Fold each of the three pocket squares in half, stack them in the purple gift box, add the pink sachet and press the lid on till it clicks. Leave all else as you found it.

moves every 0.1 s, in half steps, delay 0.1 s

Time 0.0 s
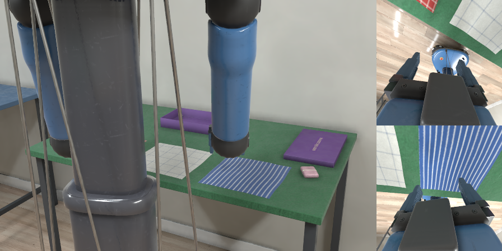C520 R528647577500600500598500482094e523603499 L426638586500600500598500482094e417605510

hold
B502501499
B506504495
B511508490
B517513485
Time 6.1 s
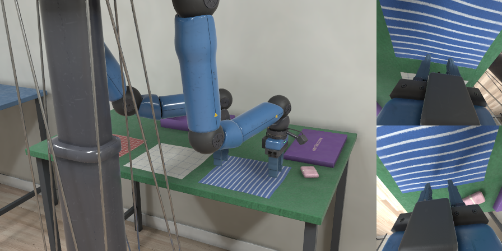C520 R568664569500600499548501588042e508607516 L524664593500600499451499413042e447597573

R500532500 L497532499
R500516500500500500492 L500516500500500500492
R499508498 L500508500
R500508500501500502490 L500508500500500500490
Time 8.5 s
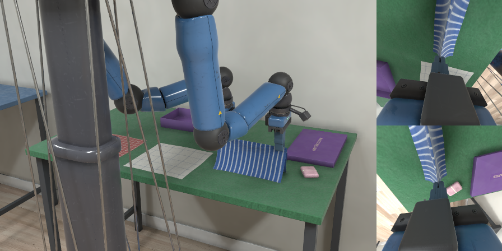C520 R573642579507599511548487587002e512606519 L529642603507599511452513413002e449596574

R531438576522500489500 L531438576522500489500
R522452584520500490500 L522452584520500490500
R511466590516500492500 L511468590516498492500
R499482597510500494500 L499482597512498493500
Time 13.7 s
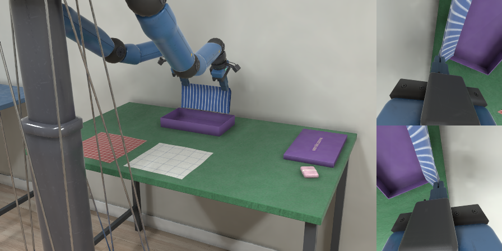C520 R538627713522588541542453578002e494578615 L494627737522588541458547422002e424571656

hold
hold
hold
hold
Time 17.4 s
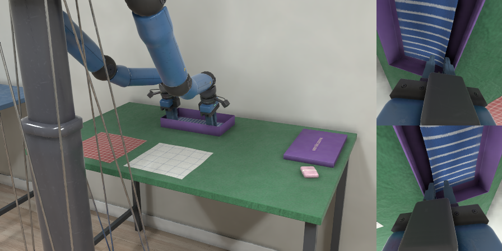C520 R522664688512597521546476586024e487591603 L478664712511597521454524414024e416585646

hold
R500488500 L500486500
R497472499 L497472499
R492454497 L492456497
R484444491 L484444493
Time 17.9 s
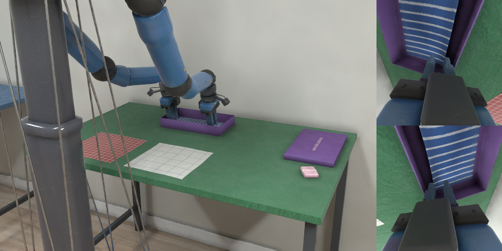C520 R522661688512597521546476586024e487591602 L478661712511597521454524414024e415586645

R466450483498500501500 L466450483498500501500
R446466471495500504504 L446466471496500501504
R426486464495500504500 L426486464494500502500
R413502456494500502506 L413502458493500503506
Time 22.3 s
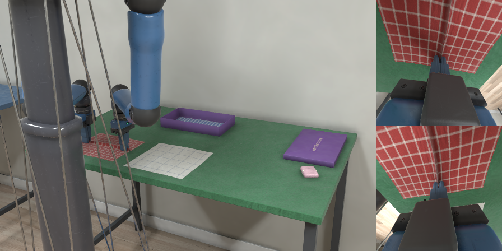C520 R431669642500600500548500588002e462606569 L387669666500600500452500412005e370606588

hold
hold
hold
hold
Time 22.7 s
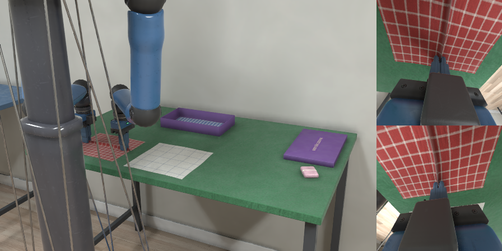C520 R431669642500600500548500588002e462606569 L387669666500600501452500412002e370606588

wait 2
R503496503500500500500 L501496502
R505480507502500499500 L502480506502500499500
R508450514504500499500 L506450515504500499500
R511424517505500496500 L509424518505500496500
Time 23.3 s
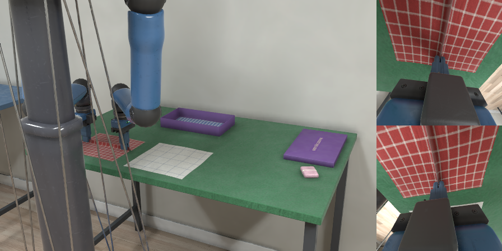C520 R431667643500600500548500588002e462606569 L387667667500600501452501412002e370606588

R513410523509500495500 L513410523509500495500
R518408531512500493500 L518408531512500493500
R525412544515500490500 L526412546516500492500
R533418558519500488500 L531418559519500488500
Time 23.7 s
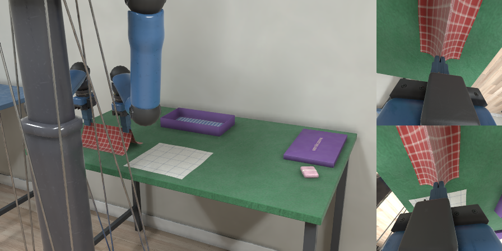C520 R434649648503600507548492587002e462605571 L390649672504600508452509413002e371606591

R540430566521500488500 L540428566521500488500
R548440569521500488500 L548438569521500488500
R561454564519500488500 L561454564520500490500
R574470559516500492500 L574470559514500492500
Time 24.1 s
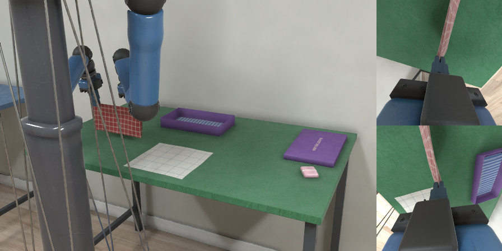C520 R443633662512597522546475585002e460603578 L399632686512597522453526415002e373607602

R585486555510500494500 L585484555510500494500
R593494552507500495500 L590494551507498495500
R594498550506500498500 L594500550505500496500
R593498548506500498500 L594500550506500498500
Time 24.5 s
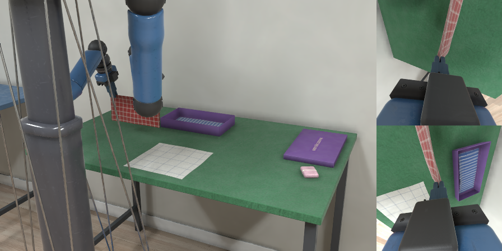C520 R461628674516594530545466583002e464602583 L417628698516594530455535417002e378607614

R593498548507500495500 L592498550507500497500
R594498550507500495500 L591498548507500495500
R594498550507500495500 L591498548507500495500
R594498550507500495500 L593498548506500498500
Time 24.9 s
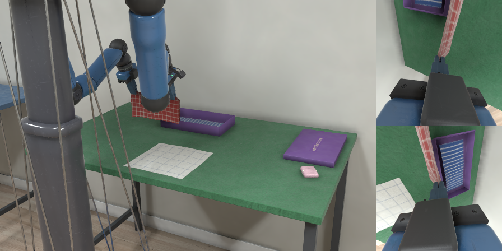C520 R482628685518592534544462581002e470600590 L438628709519592534456539419002e387603626

R594498550506500498500 L594498550506498498500
R594498550506500498500 L592498550507498495500
R593498548507500495500 L592498550507500495500
R591498548507500495500 L592498550506500498500
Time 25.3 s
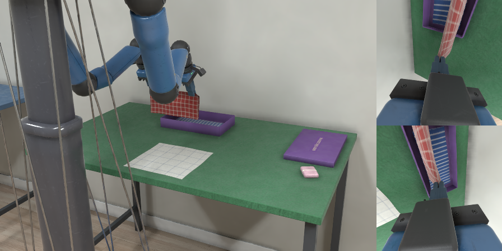C520 R503628697520591538543458580002e477595598 L459627720520590538458543420002e399597637

R591496548507500495500 L591498548506500498500
R591496548506500498500 L591498548507500495500
R584498545506500498500 L584498545507500495500
R573498540505500496500 L573498540506500498500
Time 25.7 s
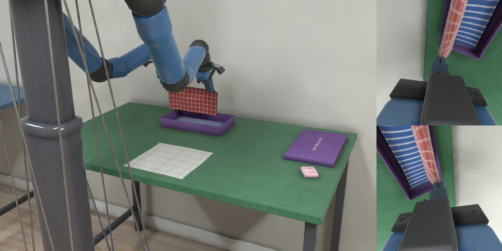C520 R524627707522588541542453578002e486587608 L480627731522588542459547422002e413585648

R552496529 L552500529504500499500
R532496518504500499500 L530500516
R511498506 L511500506502500499500
R500498500
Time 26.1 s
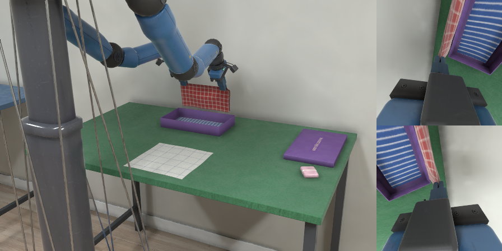C520 R537627714523587544541451577002e493580614 L492627738523587544459550423002e422574655

hold
hold
R500500500
hold
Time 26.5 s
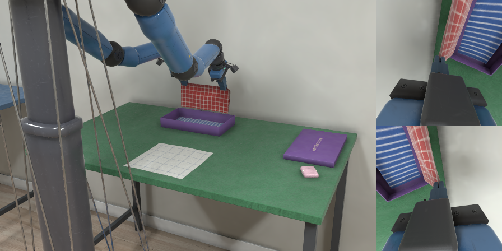C520 R537627714523587544541450576002e493579614 L492626738524586544459550424002e423574655

hold
hold
L498498501
hold
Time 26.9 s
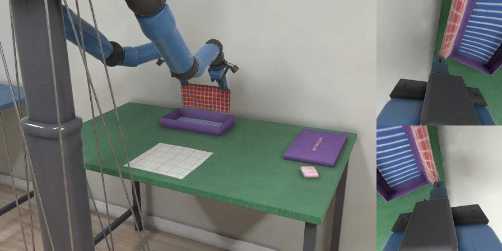C520 R537627714523587544541450576002e493579614 L492627738523587544459550424002e423574655

hold
hold
hold
hold
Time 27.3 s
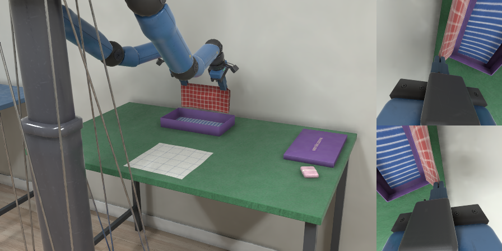C520 R537627714523587544541450576002e493579614 L492627738524587544459550424002e423574655

hold
hold
hold
hold
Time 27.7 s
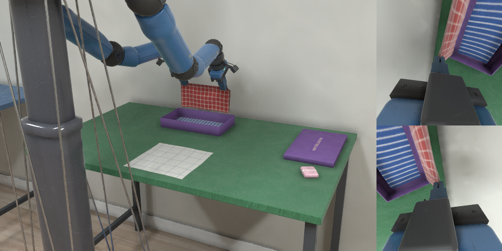C520 R537627714523587544541450576002e493579614 L492627738524587544459550424002e423574655

R500500500 L500502500
R500508500504500499500 L500508500504500499500
R500520500509500495500 L500518500509500495500
R499538498514500492500 L499538498514500492500
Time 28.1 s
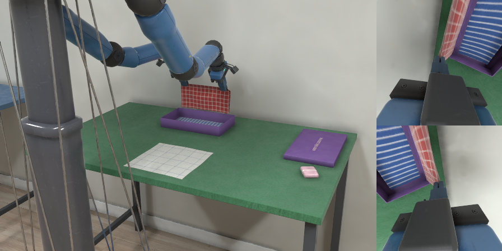C520 R537629715524586546541448575002e493580614 L492628738524586546460552425002e423574655

R498550494518500491500 L498552494518500491500
R492562484514500492500 L492562486516500492500
R486566475509500495500 L486566475
R482566464500500500500 L480564465498500501500
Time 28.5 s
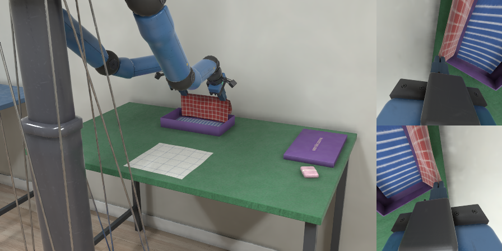C520 R536641712529579554537439570002e490587607 L491640736529579555463562431002e419581649

R476562454491500505500 L476562455491500505500
R472558449482500509500 L474560448482500509500
R471554447476500511500 L470554445477500513500
R470548445473500514500 L470546445473500514500
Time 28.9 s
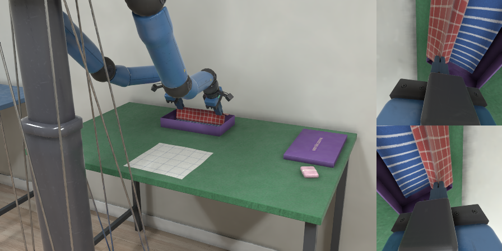C520 R530654702525585547540447575002e487592601 L486654726525585547460553425002e415586645

R470540445472500515500 L470540445472500515500
R474528450472500515500 L472530451473500514500
R477518457475500514522 L477520457475500514522
R485508472482500509500 L485510472480500510500
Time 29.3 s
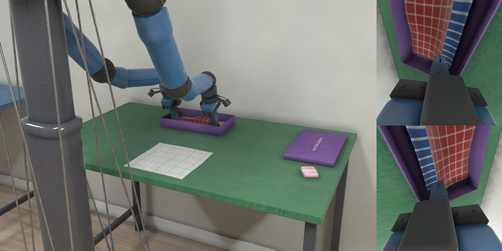C520 R524662691515595529545468583002e487592601 L480662715515594529455533417002e415587644

R491504482488500507500 L490502485487500505500
L495500491
hold
hold
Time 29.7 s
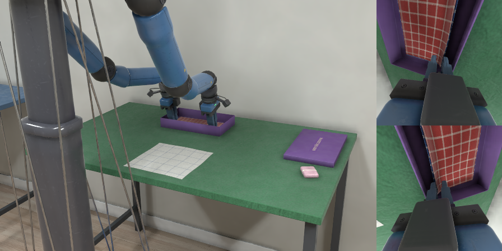C520 R522663688511597522546476585022e487591602 L478663711512597521454525414023e415586645

hold
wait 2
R499486498 L500486500
R499470498 L499470498
R496454491 L496454491
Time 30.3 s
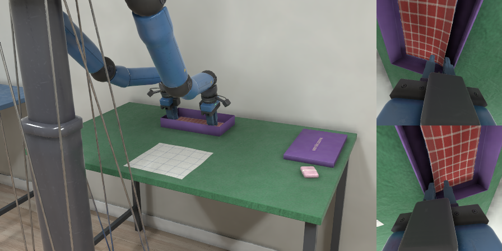C520 R522662687511597521546476585024e487591601 L478662711512597522454525414024e415586644

R493446477498500501503 L493446477499500503503
R486456452496500501500 L487456454497500503500
R480474431494500502505 L480476431494500502505
R475494411493500503500 L476496411493500503500
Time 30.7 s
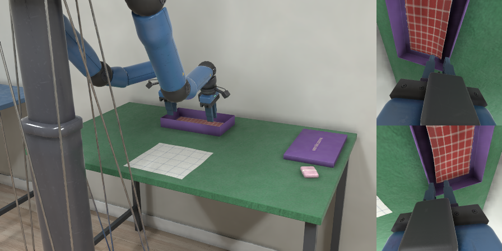C520 R521652682511597520546477586024e485595595 L477652706511597521454523414027e412591639

R472508399491500505508 L472508399491500505503
R472514393491500505500 L470512394491500505500
R472514393491500504500 L471514396491500505500
R470514394491502504500 L471514396491500505500
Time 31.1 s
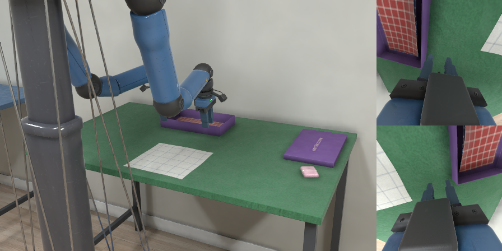C520 R515652661507599515547483587032e479603579 L471652685508599515454517413032e403599627

R470514394491502505505 L471514396491502504505
R470512394491500505500 L471514396491502504500
R471512396491500504500 L473514395491500505500
R471512396491500504500 L473512395491500505500
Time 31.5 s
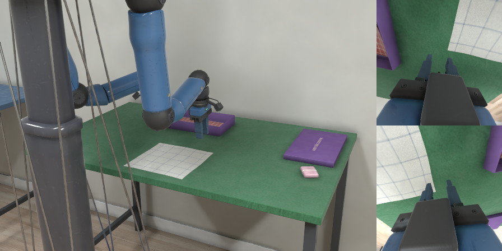C520 R508655637504600509548490587037e472607560 L464655662505599509452510413037e393604616

R471512397491500505505 L471512397491500504504
R472512404491500505500 L472512404491500504500
R476510415493500503500 L476510415493500505500
R483508438494500502500 L483508440494500502500
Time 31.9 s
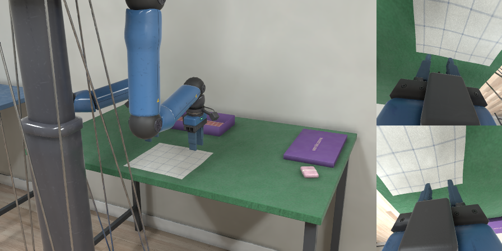C520 R502658615501600503548497588042e463606543 L458658639502600503452504412041e383607608

R490506463 L490506463
R496502484 L496502484496500501500
hold
hold
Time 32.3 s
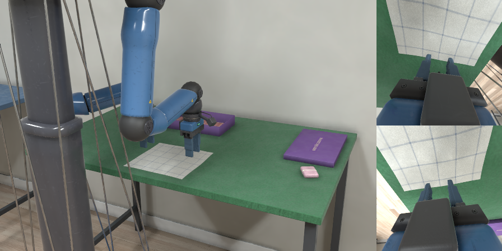C520 R499659605500600501548499588042e458605536 L455659629500600501452501412041e379607606

L500500500
R500502500 L499502498
R499516498498500501500 L499516498
R499530498 L500530500
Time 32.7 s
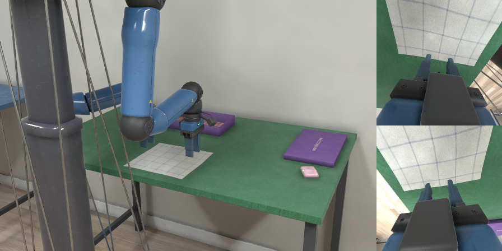C520 R499659605500600500548500588042e458605537 L455659629500600500452500412041e379607606

R500542500 L502542499500502500500
R500546500500502500500 L502546499
R500532500 L500532500
R498516501500500500492 L500516500500500500493
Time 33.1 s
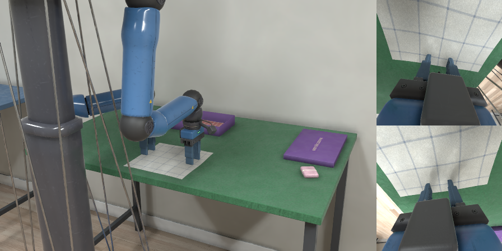C520 R499668605500600499548501587042e459605537 L456668629500600500451500413041e379607606

hold
R500508500498500501490 L500508500500500500490
R500508500498500501490 L500508500498500501490
R499506498499500503490 L500506500498500501490
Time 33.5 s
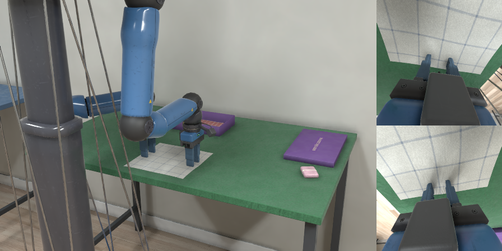C520 R499669605500600500549500587032e459605537 L456669629500600500451500413036e380607606

R499508496499500503490 L500508500500500500490
R499508496498500501490 L497508499500500500490
R499508496498498501492 L497508497498500501490
R499506496499498503493 L497506499498500501491
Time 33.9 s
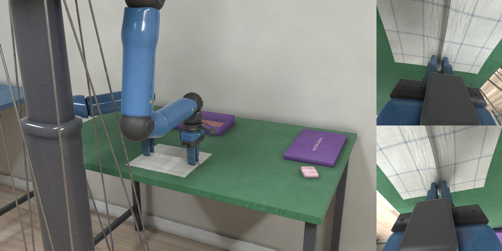C520 R499669606500600500549500587013e459605537 L456669629500600500451500413017e380607606

L498508501500500500493
R499508498498500501495
hold
hold
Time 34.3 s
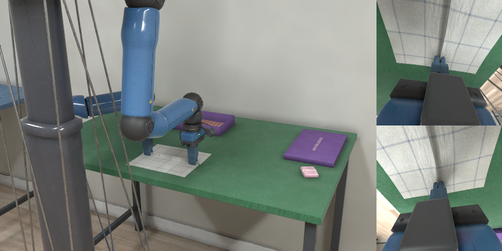C520 R499669605500600499548501588002e459605537 L456669629500600500452500413003e380607606

R501496502500500500500 L501496504500500500495
R502482506502500499500 L503482507
R506454510504500499500 L507454512503500497500
R510428515506500498500 L508428516507500495500
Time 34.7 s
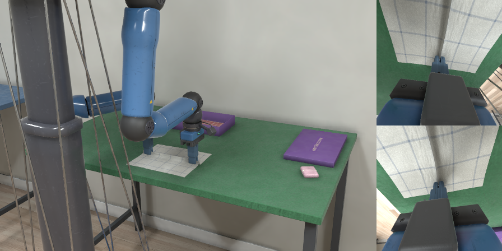C520 R500667606500600500548500587002e459605537 L456667630500600500452500413002e380607606

R513414523507500497500 L510414522509500496500
R516408530510500494500 L516408530510500494500
R523412543514500491500 L523412543514500492500
R530420555517500489500 L532420554518500491500
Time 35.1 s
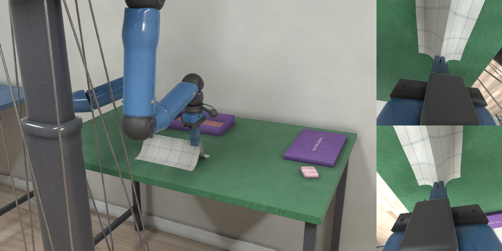C520 R502649611503600506548493587002e460606540 L459649635504600506452508413002e382607607

R537430567522500490500 L535430564522500490500
R539438573524500489500 L537436574524500489500
R537450580519500488500 L537450580520500490500
R534466588515500490500 L533466586516500492500
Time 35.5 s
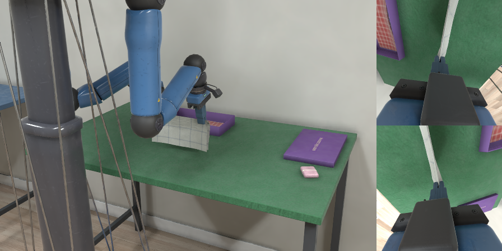C520 R510633625511597521547476585002e466607549 L466633649512597521453525415002e389606610

R532482595512500493500 L531482593512500493500
R529494598509500496500 L529492598509500495500
R530498600507500497500 L530496600507500495500
R530498600507500495500 L530498600507498495500
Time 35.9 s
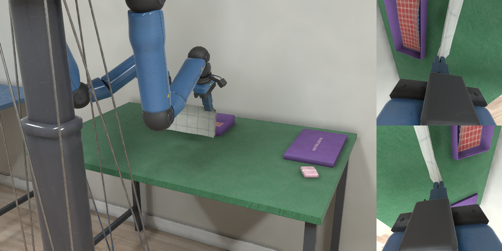C520 R517629645516594530546466582002e474607563 L473628669517594530454534418002e398603617

R529498598507498495500 L529498598507498495500
R527498599507498497500 L526498597507500497500
R529498598507500497500 L527498599507500497500
R529498598507500495500 L529498598507500495500
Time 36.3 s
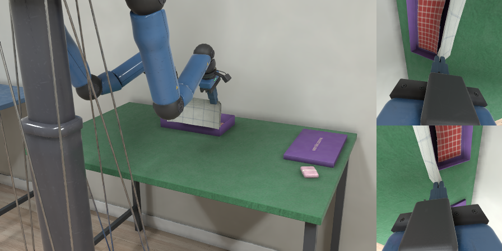C520 R523628668518592534544461581002e481602580 L480628691519592534456539419002e406598627

R527498599507500495500 L529498598507500495500
R527498599507500497500 L529498598507500495500
R529498598507500497500 L529496598507500495500
R529498598507500495500 L528496596507500495500
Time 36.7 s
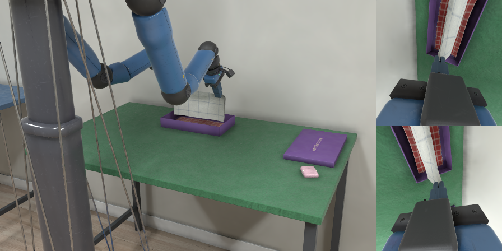C520 R530628690521590538543456579002e487595596 L486627713521590539457544421002e414590639

R525498589507500495500 L527498588507500495500
R523498577507500497500 L522498575507500497500
R516498554506500498500 L516498554
R510500532 L511498530
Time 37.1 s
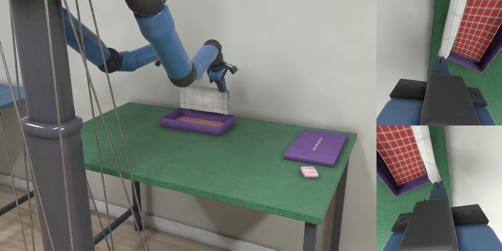C520 R536627710523588542542452577002e492583611 L491627733523587543458549424002e421578652

R505500513 L505498513501498497500
hold
hold
hold
